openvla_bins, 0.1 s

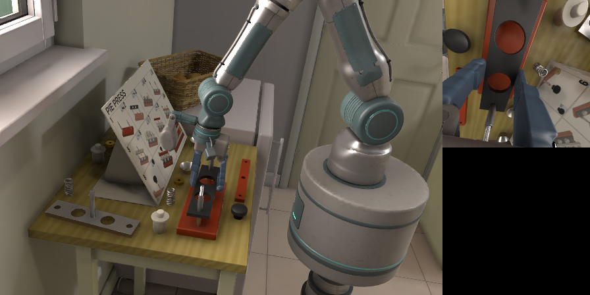R -66 90 1156, -21 85 48, -97 -23 -1, 55. Base. Camera 710, 11 -87 -47

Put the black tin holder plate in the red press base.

127 134 132 128 128 128 130 128 128 128
